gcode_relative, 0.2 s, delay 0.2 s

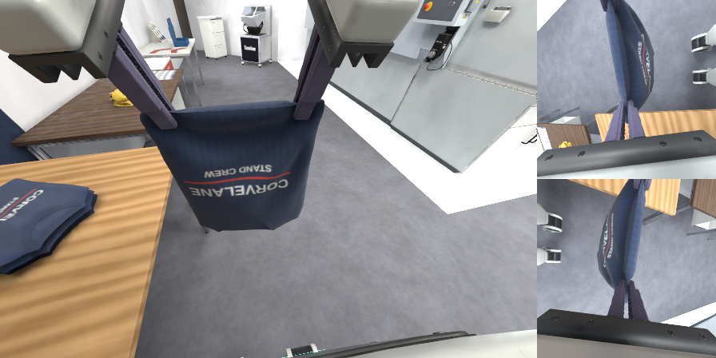R 423 -104 398, 42 5 -91, 91 0 42, 8. L 422 105 397, 43 -5 -90, -90 0 -43, 7. Base. Head -8 45. Camera 148 -11 519, 70 -10 -71, -14 -99 0

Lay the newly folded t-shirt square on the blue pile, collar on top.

T1 G91 G1 X0.0 Y0.0 Z0.0 A0.0 B0.0 C0.0 S6.2
T2 G91 G1 X0.0 Y0.0 Z0.0 A0.0 B0.0 C0.0 S5.6
M100 (base) 41.1 0.0 0.1
